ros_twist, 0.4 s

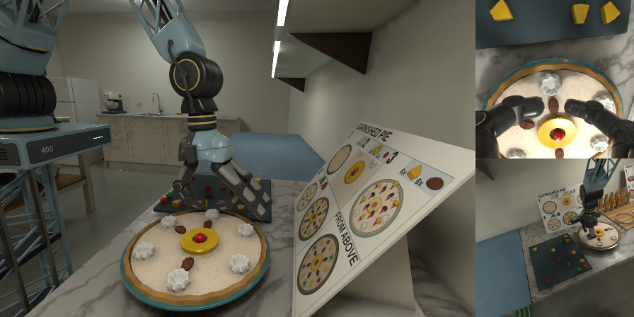R 641 -165 74, 10 -3 -99, 96 -25 10, 25, tips 0 -25 158, 30 122 159, 0 22 161, -30 122 159. Camera 714 -603 305, -4 97 -25, 100 5 3

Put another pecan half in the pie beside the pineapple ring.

twist: {linear: {x: 0.001, y: 0.205, z: 0.015}, angular: {x: 0.00, y: 0.00, z: -0.04}}
gripper: {position: 0.026}
thumb: {thumb_x: 0.000, thumb_y: 0.000, thumb_z: 0.000}
index: {index_x: 0.000, index_y: 0.001, index_z: -0.003}
middle: {middle_x: 0.000, middle_y: 0.000, middle_z: 0.000}
ring: {ring_x: 0.000, ring_y: 0.000, ring_z: 0.000}
